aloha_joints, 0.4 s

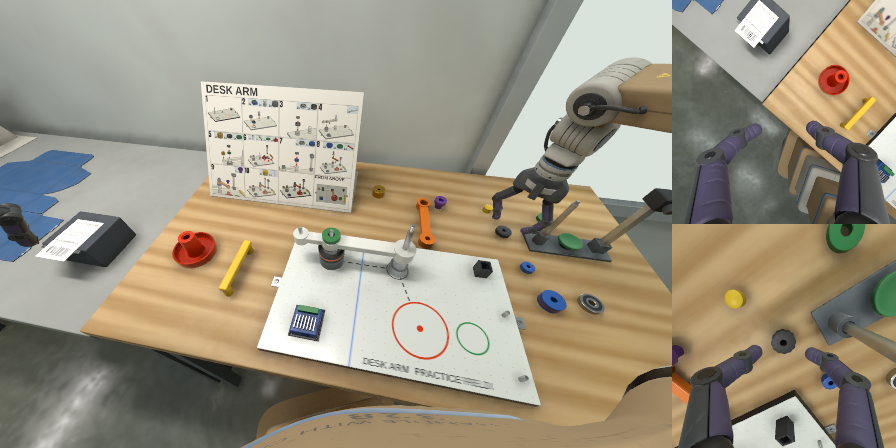R joints 117 56 -134 75 -71 19 -105, 399 -527 870, 0 0 -100, -85 -53 0, 50, tips 0 -34 146, 0 33 146. L joints 157 47 -125 125 -81 25 -92, 360 354 1078, 28 10 -95, 35 -94 0, 52, tips 0 34 146, 0 -34 146. Torso joints 456. Base. Head -13 49. Camera 101 -18 1323, 64 -15 -75, -22 -98 0
[2.740, 0.826, -2.187, 2.178, -1.409, 0.438, -1.606, 0.41, 0.000, 0.034, 0.146, 0.000, -0.034, 0.146, 2.039, 0.983, -2.346, 1.312, -1.236, 0.326, -1.839, 0.39, 0.000, -0.034, 0.146, 0.000, 0.033, 0.146, 0.456, 0.000, 0.000, 0.000, -0.222, 0.849]

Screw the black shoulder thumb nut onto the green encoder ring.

[2.737, 0.828, -2.188, 2.183, -1.406, 0.433, -1.602, 0.41, 0.000, 0.035, 0.146, 0.000, -0.034, 0.146, 1.881, 1.001, -2.212, 1.269, -1.225, 0.256, -1.858, 0.40, 0.000, -0.034, 0.146, 0.000, 0.033, 0.146, 0.458, 0.000, 0.000, 0.000, -0.221, 0.849]
